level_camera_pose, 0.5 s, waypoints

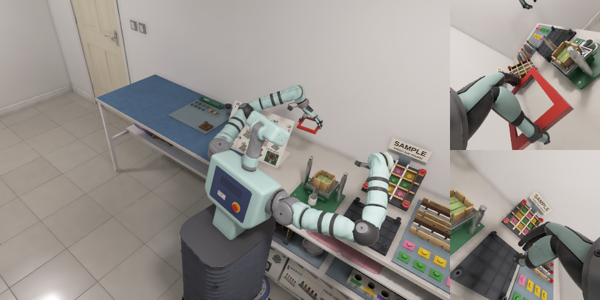R 676 928 1005, 0 100 0, 69 1 72, 17, tips 13 24 105, 20 54 105, 5 54 105. L 495 929 1461, 11 99 11, -84 4 54, 81, tips 12 20 98, 18 -99 99, 4 -98 102. Base. Camera 1240, 2 61 79, 100 -3 0
R669732501500600500569501572017t500500500i500500500m500500500 L624732615511599511416504554081t500500500i500500500m500500500 B500500500

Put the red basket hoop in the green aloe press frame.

R669732501500600499569501572018 L623732615512599510416504554081t499495502i500506502m500506501 B500501500
